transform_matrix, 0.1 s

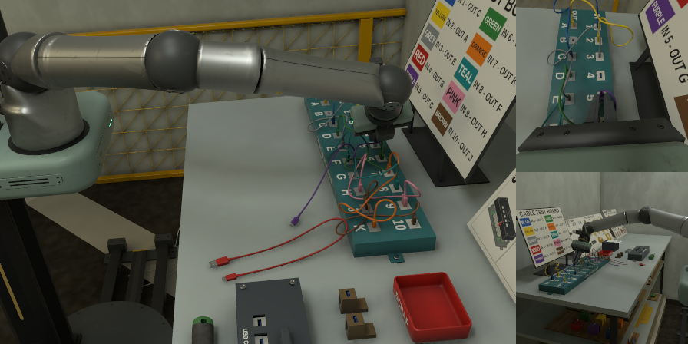R 723 -52 69, 11 62 -77, 99 1 14, 6. Camera 432 -1041 656, 3 83 -55, 100 -7 -5
matrix: -0.091 0.990 0.106 0.723 0.782 0.005 0.623 -0.052 0.616 0.140 -0.775 0.069; gripper: 0.006

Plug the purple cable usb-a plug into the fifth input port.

matrix: -0.091 0.990 0.106 0.720 0.784 0.006 0.621 -0.051 0.614 0.139 -0.777 0.069; gripper: 0.005
